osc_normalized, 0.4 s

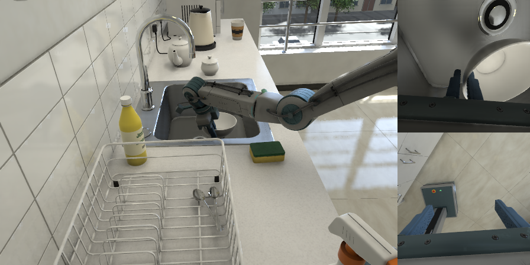R 451 -379 1277, 0 0 -100, 0 -100 0, 110. L 712 299 852, -12 -31 -94, 54 -82 20, 11. Camera 43 1000 1487, 61 -57 -55, -70 -71 -4

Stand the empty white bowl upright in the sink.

[0.000, 0.000, 0.000, 0.000, 0.000, 0.000, -1.00, -0.012, -0.019, -0.219, 0.009, 0.011, -0.012, 1.00]
